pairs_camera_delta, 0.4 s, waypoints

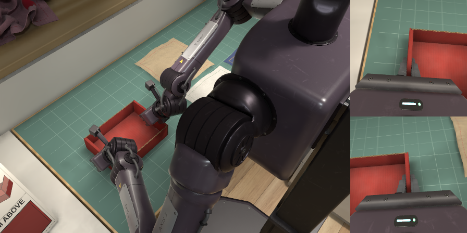R -107 -7 1202, -49 14 86, 66 -58 47, 10. L -241 132 1097, -46 19 87, 67 -57 48, 9. Base. Camera 979, 3 -61 -79

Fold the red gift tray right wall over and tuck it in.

R: position x=+0 y=+8 z=+11 rotation rx=-0.1 ry=+0.3 rz=-0.3 grip=-2 | L: position x=-1 y=-1 z=+0 rotation rx=+0.2 ry=-0.5 rz=+0.5 grip=-7 | base forward=+0 left=+0 turn_left=+0.0
